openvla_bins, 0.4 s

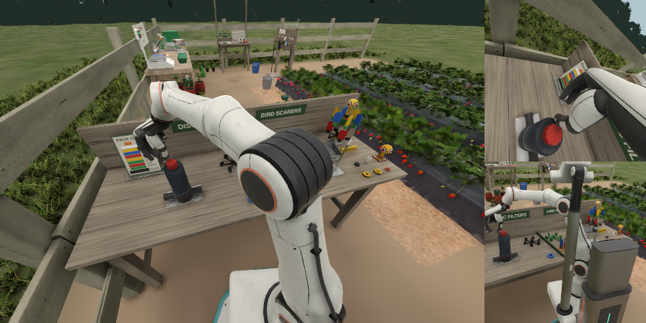R -345 -18 666, 0 73 68, -91 -28 30, 41, tips 24 37 176, 34 99 178, 9 99 178, -14 57 94, -30 55 84. Base. Camera 670, 0 -74 -68

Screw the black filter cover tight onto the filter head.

166 133 123 127 122 124 83 127 126 129 128 128 128 128 128 128 128 128 128 128 128 128 128 128 128
